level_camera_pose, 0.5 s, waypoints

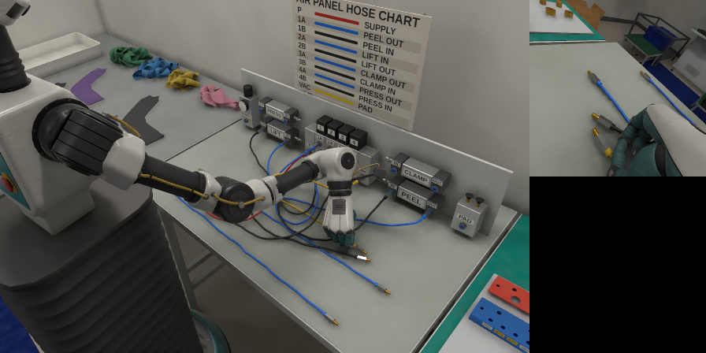R 165 845 741, 20 98 -7, -29 -1 -96, 0, tips 19 43 105, 20 51 105, 6 44 63, -10 42 57, -22 41 51. Base. Camera 854, -5 63 78, 100 7 0
R541711435520598493471499404000t500500500i500500500m500500500r500500500l500500500 B500500500

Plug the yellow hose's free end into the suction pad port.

R541707435t503521485i505482486r500501499l501500500
